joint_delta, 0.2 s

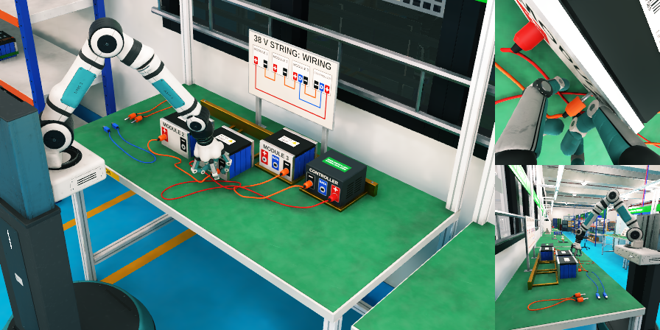R joints 33 27 118 25 23 37, 522 -249 51, 30 1 -95, -3 -100 -2, 45, tips 0 -34 151, -18 8 92, 12 25 143, -18 25 145, -26 -8 108. Torso joints 632. Base. Camera -844 -1760 1394, 60 59 -54, 71 -71 1

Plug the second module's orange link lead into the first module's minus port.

R500500500501500499496t500503498i500500500m502498502r502497501l499500500 B500500500
